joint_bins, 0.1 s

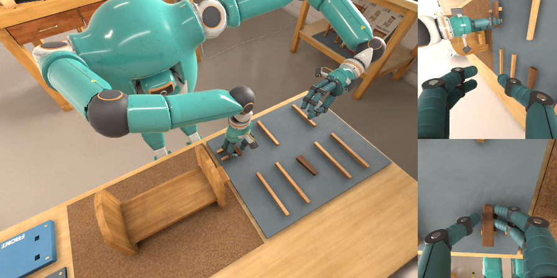R joints 124 14 -93 81 -79 72 -6, 415 149 818, 0 0 -100, 11 -99 0, 21, tips 0 -19 145, 12 18 147, -12 19 147. L joints 62 103 -56 87 -7 71 64, 476 356 954, 16 -89 -43, 14 45 -88, 30, tips 0 24 146, 12 -23 147, -12 -23 147. Torso joints 401. Base. Camera 742 -77 1445, -54 21 -81, 45 89 -8

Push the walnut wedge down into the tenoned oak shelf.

128 128 128 128 128 128 128 24 128 129 128 128 127 128 128 127 128 128 128 128 128 128 128 128 61 128 128 128 128 128 128 128 128 128 128 128 128 128
